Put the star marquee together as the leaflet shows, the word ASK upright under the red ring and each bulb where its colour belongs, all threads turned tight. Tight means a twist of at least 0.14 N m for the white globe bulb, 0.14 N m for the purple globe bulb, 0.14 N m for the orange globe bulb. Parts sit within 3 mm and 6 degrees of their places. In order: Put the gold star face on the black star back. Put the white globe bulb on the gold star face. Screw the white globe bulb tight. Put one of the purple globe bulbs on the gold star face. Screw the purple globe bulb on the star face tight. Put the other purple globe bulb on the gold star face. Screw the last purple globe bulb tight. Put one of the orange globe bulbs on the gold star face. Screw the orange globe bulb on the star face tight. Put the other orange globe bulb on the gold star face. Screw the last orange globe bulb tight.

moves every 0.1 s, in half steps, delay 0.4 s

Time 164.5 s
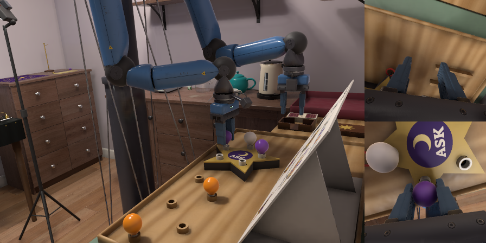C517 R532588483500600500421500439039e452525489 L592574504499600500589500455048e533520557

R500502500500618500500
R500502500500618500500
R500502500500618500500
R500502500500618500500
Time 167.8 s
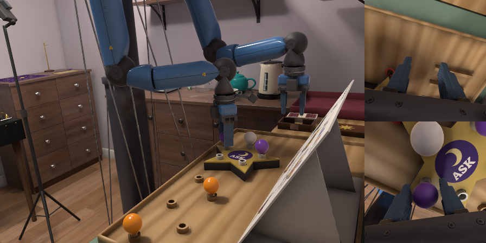C517 R532588483500600500528500404049e452526489 L592574504499600500589500455048e533521557

R500498500500384500500
R500500500500384500500
R500500500500384500500
R499500502500382500500
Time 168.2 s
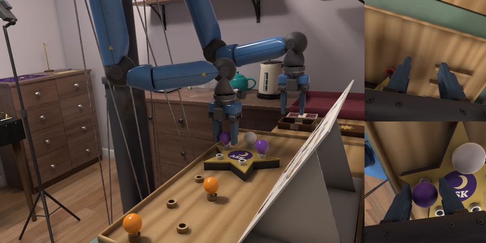C517 R532588483500600500592500461049e452526489 L592574504499600500589500455048e533521557

R499498502500382500500
R500498500500384500500
R500500500500382500500
R500500500500382500500
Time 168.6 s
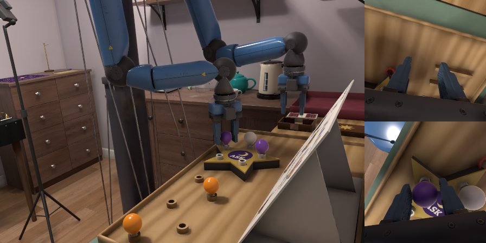C517 R532588483500600500588500548049e452526489 L592574504499600500589500455048e533521557

R500498500500384500500
R500498500500384500500
R500500500500382500500
R500500500500382500500
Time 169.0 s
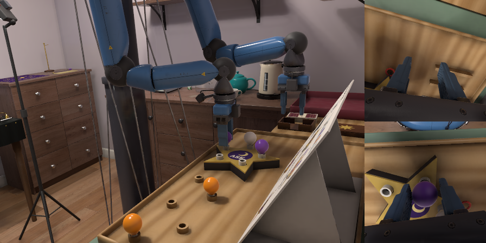C517 R532588483500600500518500598049e452526489 L592574504499600500589500455048e533521557

R500498500500384500500
R500498500498384499500
R500500500498382499500
R500500500500382500500
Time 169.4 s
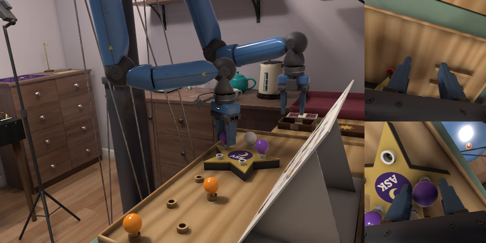C517 R532588483500600501434500575049e452526489 L592574504499600500589500455048e533521557

R500498500500384500500
R500498500500384500500
R498500499500382500500
R500500500500382500500
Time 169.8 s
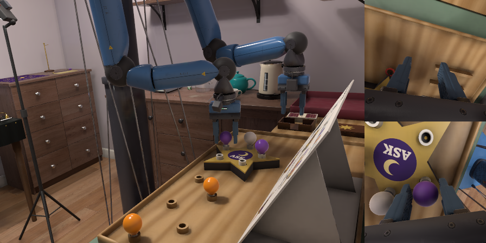C517 R532588483500600500400500496049e452526489 L592574504499600500589500455048e533521557

R499498502500390500496
R500498500500432500500
hold
R500500500
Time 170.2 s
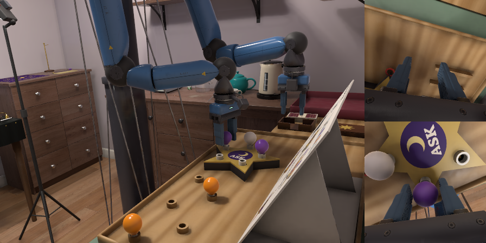C517 R532588482500600500441500419049e452526489 L592574504499600500589500455048e533521557

hold
R499500502500500500496
hold
R500500500500500500496
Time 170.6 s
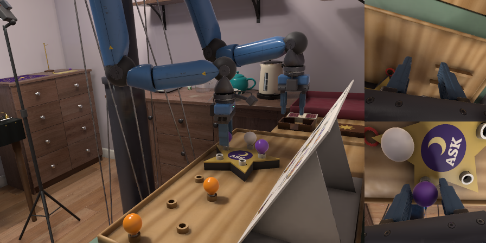C517 R532588483500600500467500406045e452526489 L592574504499600500589500455048e533521557

hold
R500500500500500500496
hold
R500500500500500500496
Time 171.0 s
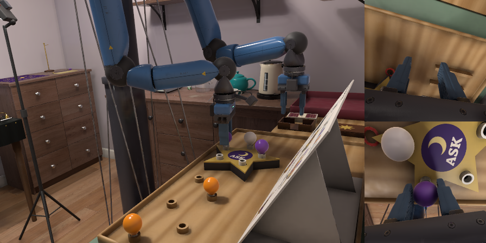C517 R532588483500600500467500405039e452526489 L592574504499600500589500455048e533521557

R500500500500508500500
R500500500500550500500
R500500500500594500500
R500500500500612500500
R500500500500616500500
R500500500500618500500
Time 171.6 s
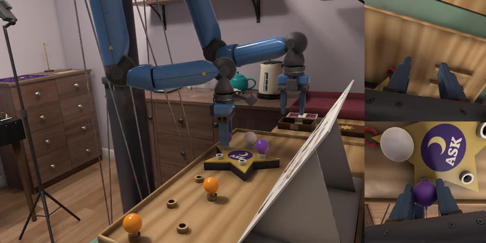C517 R532588483500600500460500408039e452526489 L592574504499600500589500455048e533521557

R500500500500618500500
R500500500500616500500
R500500500500616500500
R500500500500618500500
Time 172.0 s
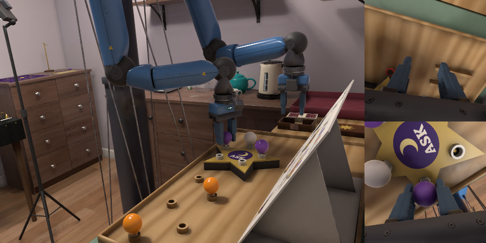C517 R532588483500600500405500470039e452526489 L592574504499600500589500455048e533521557

R500500500500618500500
R500500500500618500500
R500500500500616500500
R500502500500616500500
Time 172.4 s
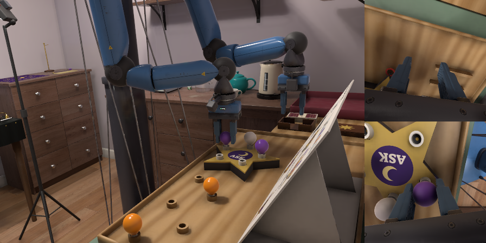C517 R532588483500600500417500555039e452526489 L592574504499600500589500455048e533521557

R500502500500618500500
R500502500500618500500
R500502500500618500500
R500502500500618500500
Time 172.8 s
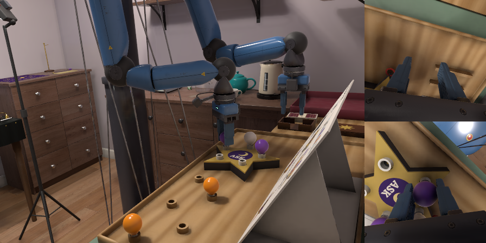C517 R532588483500600500491500600039e452526489 L592574504499600500589500455048e533520557

R501502498500618500500
R501502498500616500500
R501502498500616500500
R501502498500618500500
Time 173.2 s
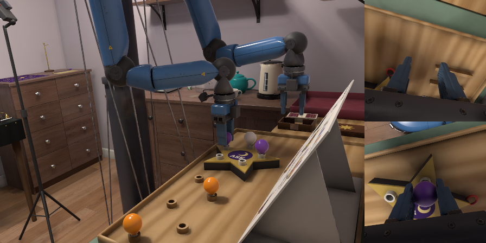C517 R532588483500600500573500569039e452526489 L592574504499600500589500455048e533521557

R500502500500618500500
R500502500500618500500
R500502500500618500500
R500502500500616500500
